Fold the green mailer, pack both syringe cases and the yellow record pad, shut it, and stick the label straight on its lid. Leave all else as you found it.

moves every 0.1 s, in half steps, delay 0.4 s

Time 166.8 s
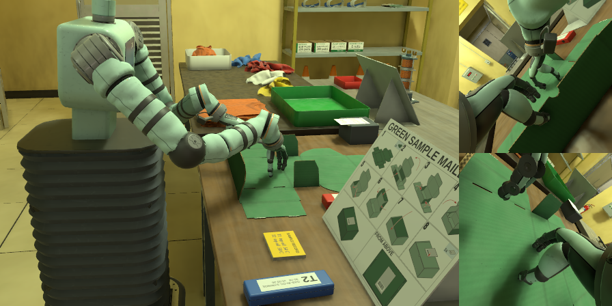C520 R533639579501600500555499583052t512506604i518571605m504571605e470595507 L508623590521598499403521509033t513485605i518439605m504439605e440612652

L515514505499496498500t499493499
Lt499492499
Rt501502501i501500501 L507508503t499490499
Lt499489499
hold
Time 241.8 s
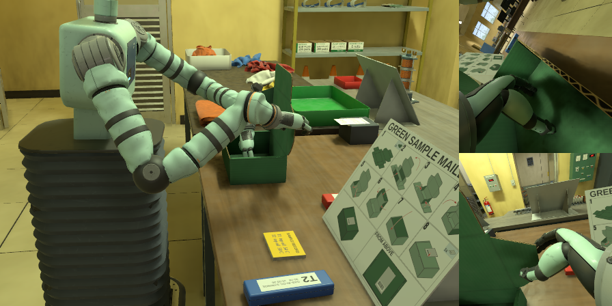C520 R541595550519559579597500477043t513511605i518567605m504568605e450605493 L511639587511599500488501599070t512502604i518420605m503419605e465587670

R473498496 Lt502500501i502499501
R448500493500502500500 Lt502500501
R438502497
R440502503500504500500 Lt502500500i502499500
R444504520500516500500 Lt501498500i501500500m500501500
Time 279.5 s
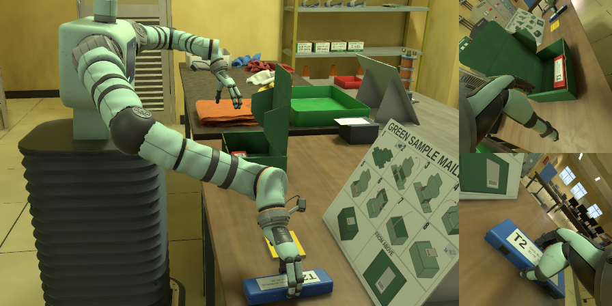C520 R525638432504599487521487403044t513510605i519566605m503567605e449568459 L495599636501600501431500572081t512510603i518411604m504411605e436551713

Rt503534490
hold
Rm500487497
Ri500478495
hold
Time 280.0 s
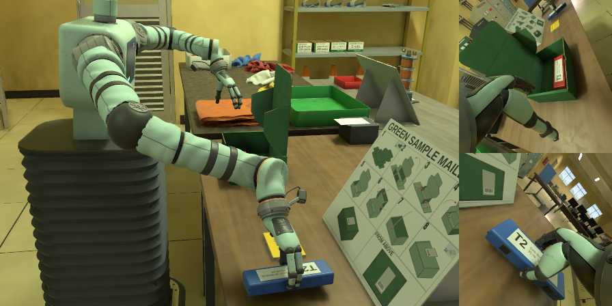C520 R525633432504599487521486403044t513510605i517567605m503567605e448565457 L494599636501600501431500572081t512510603i518411604m504411605e436551713

hold
hold
Rt502533491
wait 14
Rt501534491m501488497
hold
hold
hold
R496470531498490497500
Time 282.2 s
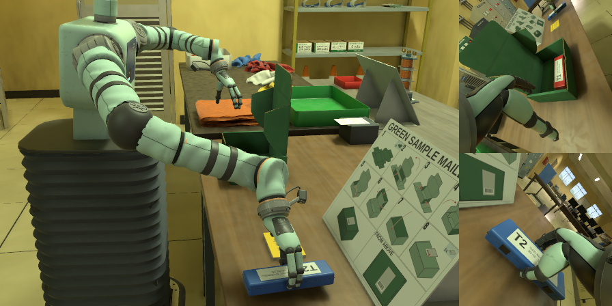C520 R525633432504599487521486403044t513510605i518566605m503567605e448565457 L495599636501600501431500572081t512510603i518411604m504411605e436551713

R497446564498480494500
R495454594502468492500e479464483
R492472615503460491500e482476488
R488484625505456490500e482486490
R486488626511452491500e486490493
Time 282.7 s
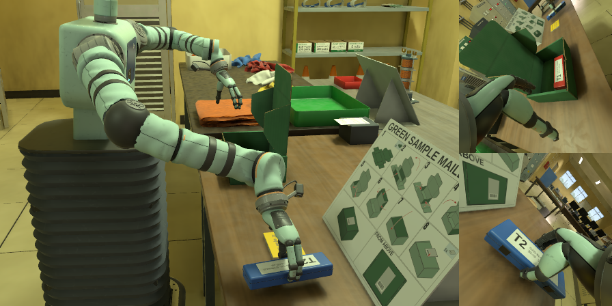C520 R525629437506599486526485405044t512510605i518566605m504567605e447563456 L495599635501600501431500572081t512510603i518411604m504411605e436551713

R483488621513450494500e487492494
R479486618514448496500e490488495
R475480616516448499500e492484495
R473476616517448501500e499484498
R472474614517448504500t503533491m500488497
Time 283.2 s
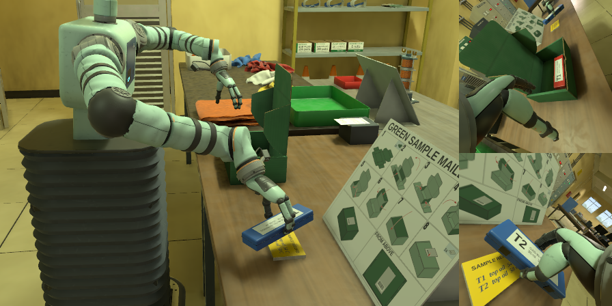C520 R523623469519598496560485421044t512510605i518566605m504567605e441557452 L494599636501600501431500572081t512510603i518411604m504411605e436551713

R470472615514448507500
R469470618511450510500
R470470619508454509500
R473472623504458507500
R475472623501464504500
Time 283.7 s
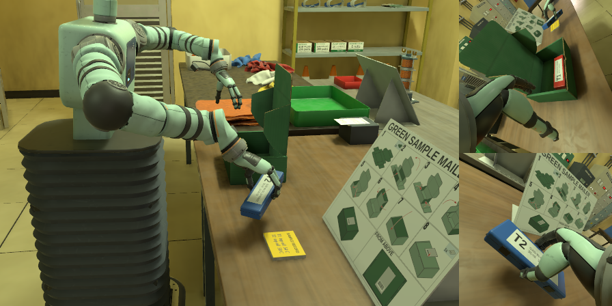C520 R516618501515597518590494457044t512510605i518566605m504567605e440553451 L494599636501600501431500572081t512510603i518411604m504411605e436551713

R475476623497470502500t504534491e574548552
R479478626493476497500e585550569
R484482625490482495500e591552589
R486484626488486493500e591550608
R489486626488490489500e586544625
